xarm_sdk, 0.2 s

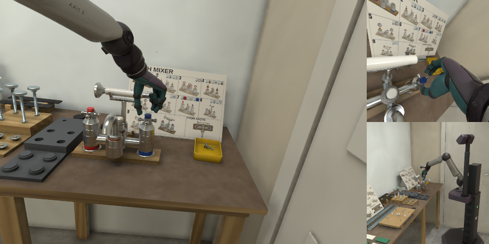R 639 -8 179, 6 3 -100, 88 -47 4, 40, tips 15 19 124, 24 75 125, 7 74 125, -9 39 65, -22 40 58. Base. Camera 35 -284 407, 90 23 -36, 29 -95 12
arm.set_servo_cartesian([638.9, -7.6, 178.7, 177.7, -3.0, 61.9])
arm.set_gripper_position(356)
arm.move_thumb(15.0, 19.2, 124.5)
arm.move_index(23.7, 74.6, 125.5)
arm.move_middle(6.8, 74.3, 125.4)
arm.move_ring(-9.4, 39.5, 64.6)
arm.move_little(-21.6, 40.2, 57.6)
base.move(0.0, 0.0, 0.0)

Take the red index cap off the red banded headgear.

arm.set_servo_cartesian([597.7, 8.7, 211.2, 177.9, -4.3, 45.4])
arm.move_thumb(15.0, 19.4, 124.5)
arm.move_index(23.6, 75.0, 125.5)
arm.move_middle(6.8, 74.4, 125.4)
arm.move_ring(-9.9, 39.9, 65.7)
arm.move_little(-20.6, 39.3, 59.5)
base.move(0.0, 0.1, 0.0)
